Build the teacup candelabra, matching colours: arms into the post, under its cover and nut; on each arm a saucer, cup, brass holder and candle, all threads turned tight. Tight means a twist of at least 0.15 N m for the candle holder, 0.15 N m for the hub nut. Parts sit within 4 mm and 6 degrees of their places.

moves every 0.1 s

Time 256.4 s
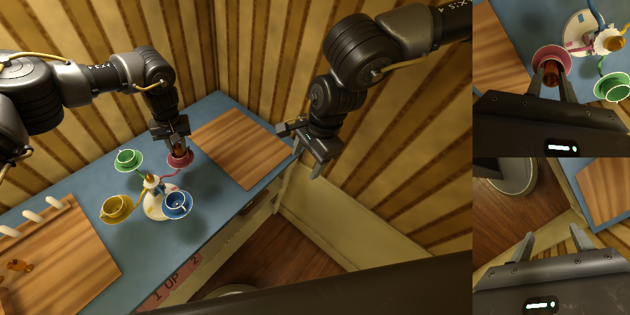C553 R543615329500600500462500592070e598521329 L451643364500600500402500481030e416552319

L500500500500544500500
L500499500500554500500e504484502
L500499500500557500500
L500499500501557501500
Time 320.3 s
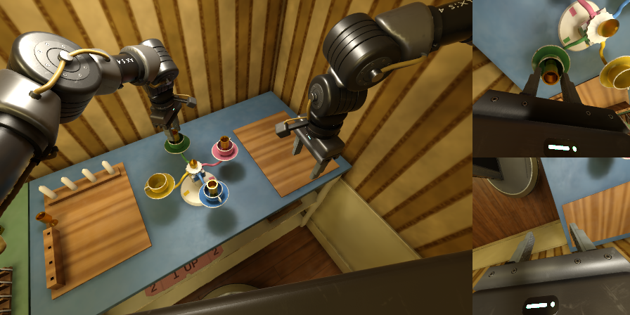C553 R543615329500600500462500592070e599521329 L446641379500600500474500403039e432547321

L500501500500478500500
L500501500500459500500e502514501
L500501499500449500500
L499501499499448500500
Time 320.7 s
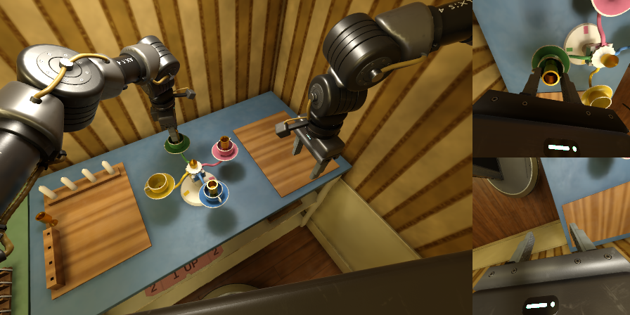C553 R543615329500600500462500592070e599521329 L446641379500600500533500405039e432552321

L499500500499448500500
L500500500500447500500
L501501499500448500500e501505500
L500501499500447500500e500501500
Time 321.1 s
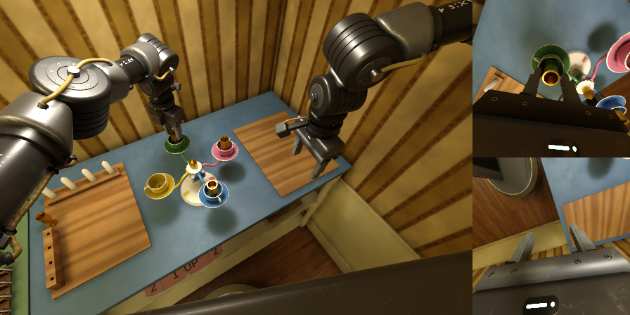C553 R543615329500600500462500592070e599521329 L446641379500600500589500455039e434556321

L500500500500447500500e500499501
L500500500500447500500e501501500
L501500500500447500500e502503500
L500500500500448500500e501501500
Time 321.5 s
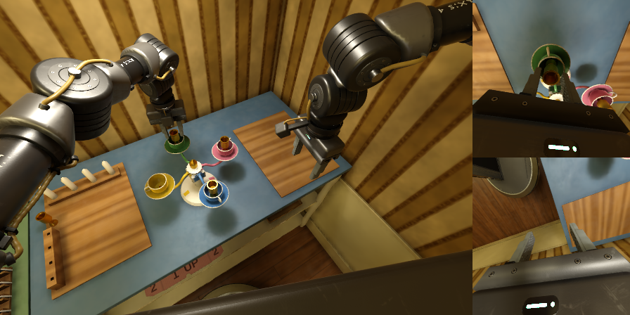C553 R543615329500600500462500592070e599521329 L446642379500600500595500531039e435556321

L500500500499448500500e502498500
L500500500500447500500
L500500499500446500500e499501500
L499500499500447500500e499500500
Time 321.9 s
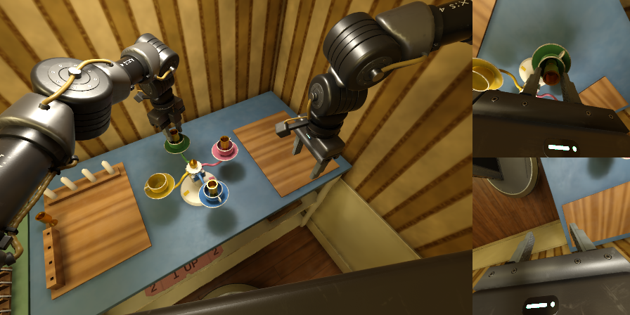C553 R543615329500600500462500592070e599521329 L446642379500600500546500589039e435556321

L499500500500448500500e500500500
L500501500500447500500e501501500
L500500500500448500500e500500500
L501500500500447500500e500498500
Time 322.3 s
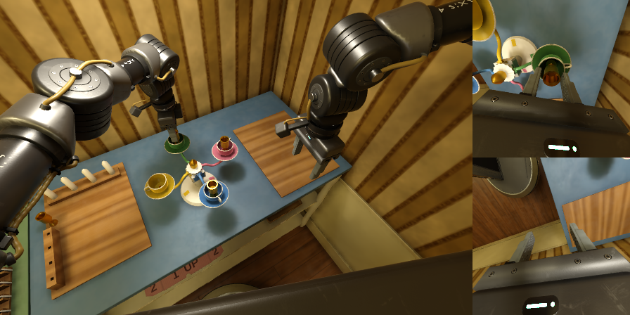C553 R543615329500600500462500592070e599521329 L446642379500600500471500596039e435556321

L500500500500447500500e501499500
L500500500500447500500e502500500
L500501500500447499500e501502500
L500501500500447499500e501503500
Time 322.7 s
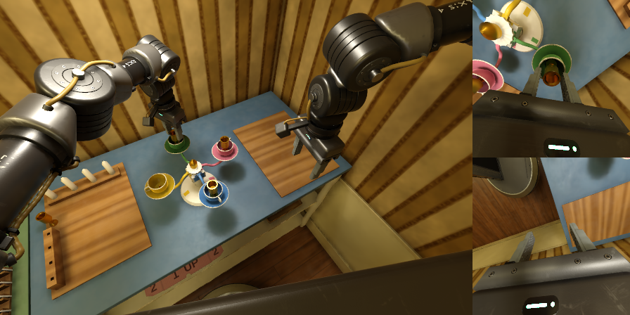C553 R543615329500600500462500592070e599521329 L446642380500600500412500548039e435557321

L500500499500447500500e500501501
L500500499499447500500e502499501
L500499500500447500500e501499500
L500500500500451500461
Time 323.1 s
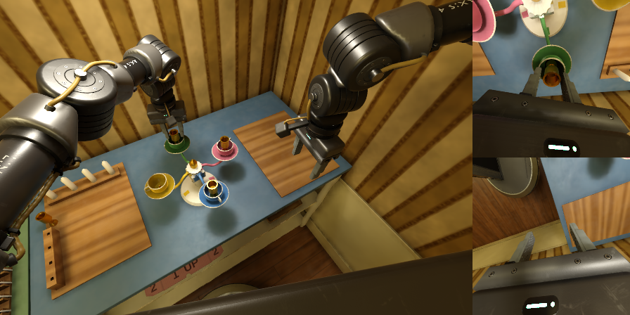C553 R543615329500600500462500592070e599521329 L446642379500600500404500473039e436557321

L499500500500469500500e504504499
L500501500500488500500
L500500500
L500500500500504500500
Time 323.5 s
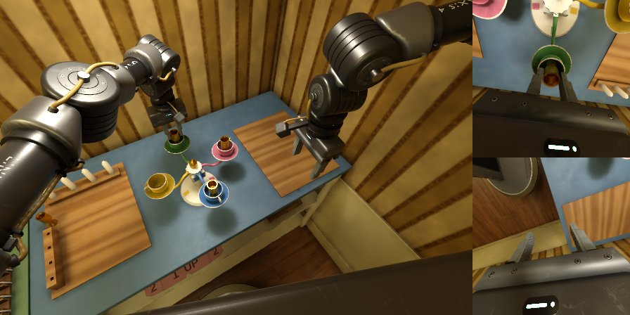C553 R543614329500600500462500592070e599521329 L446642379500600500411500455031e437558321

L500500500500524500500
L500500500500545500500
L500500500500555500500
L500500500500557500500
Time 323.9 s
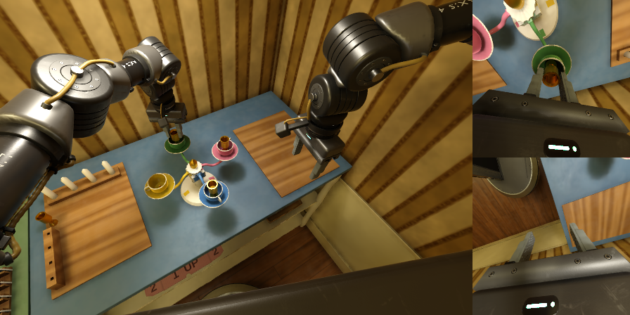C553 R543614329500600500462500592070e599521329 L446642380500600500402500517031e435555321

L500500499500557500500
L500500499500556500500e497492501
L500500499500557501500e500495500
L500500500501557501500e500500501
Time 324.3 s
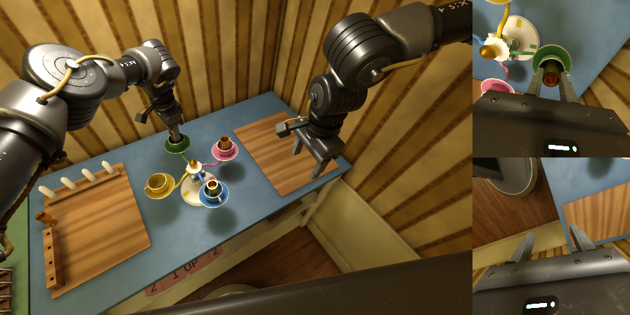C553 R543614329500600500462500592070e599521329 L446642379500600499447501585031e433551321

L500500500501557500500e499503500
L500500500500556500500
L500500500500557500500e501498500
L501500499501558500500e498501500
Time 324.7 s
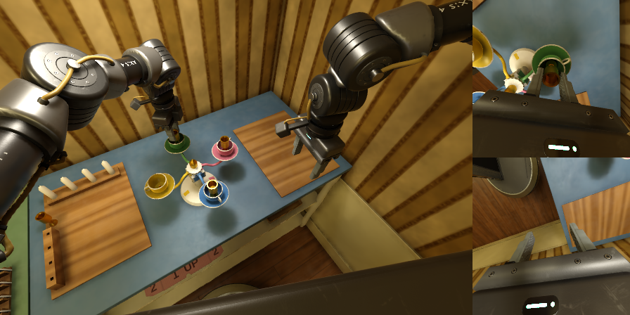C553 R543614329500600500462500592070e599521328 L446642379500600499526501597031e433551321

L501500499501557500500
L500501499500557500500e500499500
L500501499500556500500e500502500
L501500499500556500500e501503500
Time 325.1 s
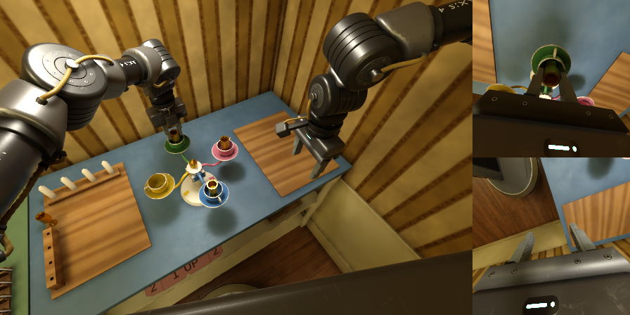C553 R543614329500600500462500592070e599521328 L446642379500600500589500546031e433551321

L501500499500557500500e501501501
L500500499500558500500e499498499
L500500499500557500500e499499500
L500500499500557500500e499499499
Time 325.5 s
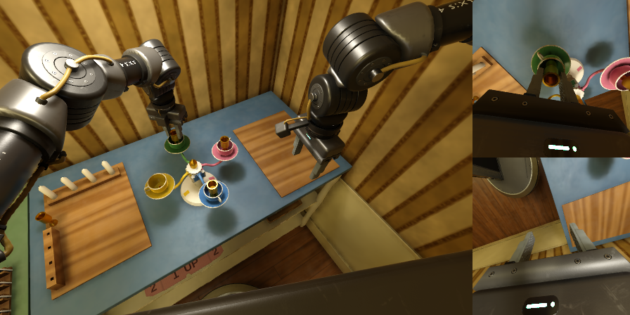C553 R543615329500600500462500592070e599521329 L446642380500600500594500465031e433551321

L500500499500556500500e500502500
L500500499500557500500e500502500
L500500499500557500500e500501500
L500500499500558500500e500499500
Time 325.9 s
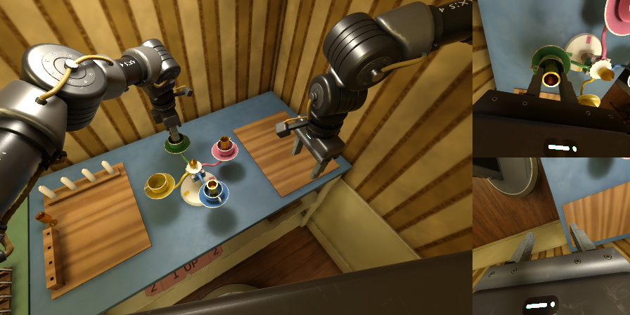C553 R543614329500600500462500592070e599521328 L446642379500600500536500407031e433551321

L500500499500557500500
L500500500500556500500
L500500500500556500500
L500500500500552500500
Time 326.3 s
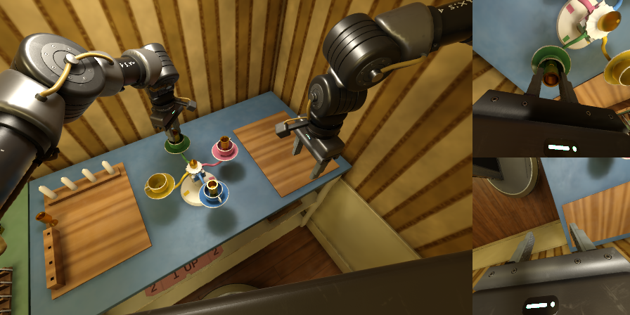C553 R543615329500600500462500592070e599521329 L446643380500600500457500410031e433548321

L500500500500534500500
hold
hold
hold
L500500499500500500510
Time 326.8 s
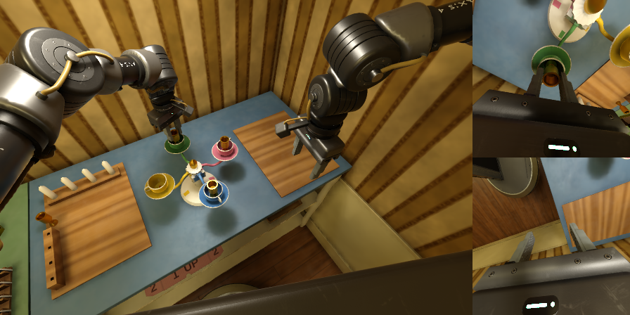C553 R543615329500600500462500592070e599521329 L446643379500600500439500421031e433546321

L500500499500500500508
hold
hold
L500499500500488500500e499506501
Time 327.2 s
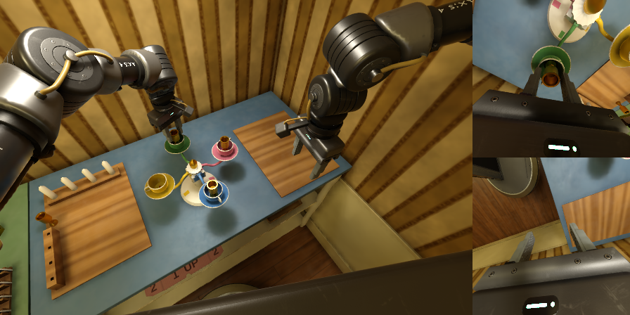C553 R543615329500600500462500592070e599521329 L446643379500600500440500420039e433546321

L500499500500466500500
L500500500500450500500
L499500501500445500500
L499500500500445500500
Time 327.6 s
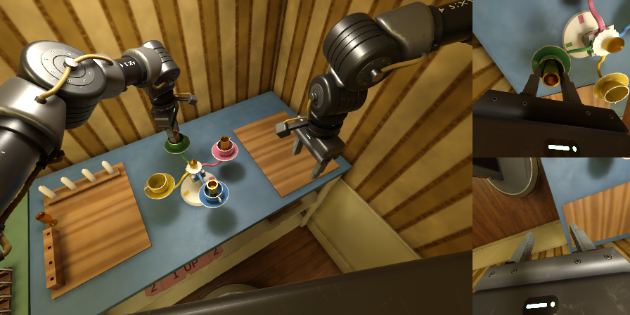C553 R543614329500600500462500592070e599521329 L446642379500600500507500400039e433550321

L500500500500445500500
L500500499500445500500
L500500500500445500500
L500500500499445500500
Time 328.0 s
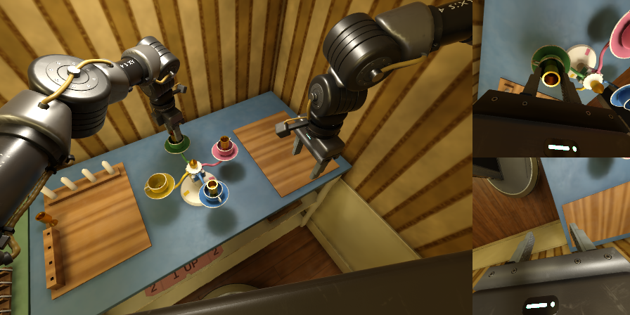C553 R543614329500600500462500592070e599521329 L446642380500600500577500437039e434555321

L500500499499445500500e507506500
L501500499500445501500e500500500
L500499500500445501500e500498500
L500500500500445500500e501500500
